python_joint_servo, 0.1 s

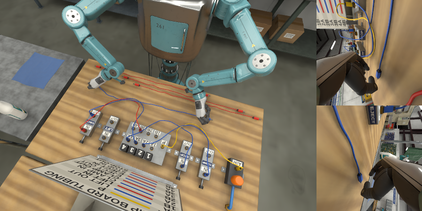R joints 86 36 -122 101 42 -105 87, 432 -357 32, -32 -67 -67, 90 -44 0, 12, tips 17 28 106, 17 66 108, 7 43 75. L joints 85 43 -125 115 21 -99 77, 433 345 31, -3 74 -67, -100 -4 0, 12, tips 17 -28 106, 17 -66 108, 6 -43 74. Torso joints 371. Base. Camera 788 177 806, -39 -14 -91, -33 94 0
right.servo_j([1.503, 0.626, -2.128, 1.766, 0.728, -1.832, 1.526])
right.gripper.move(0.012)
right.move_thumb(0.017, 0.028, 0.106)
right.move_index(0.017, 0.066, 0.108)
right.move_middle(0.007, 0.043, 0.075)
left.servo_j([1.487, 0.747, -2.182, 2.009, 0.372, -1.733, 1.348])
left.gripper.move(0.012)
left.move_thumb(0.017, -0.028, 0.106)
left.move_index(0.017, -0.066, 0.108)
left.move_middle(0.006, -0.043, 0.074)
torso.move(0.371)
base.move(0.000, 0.000, 0.000)

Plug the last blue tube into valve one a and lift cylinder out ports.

right.servo_j([1.464, 0.608, -2.132, 1.719, 0.709, -1.804, 1.534])
left.servo_j([1.447, 0.733, -2.188, 1.977, 0.347, -1.721, 1.370])
left.gripper.move(0.013)
left.move_middle(0.006, -0.044, 0.075)
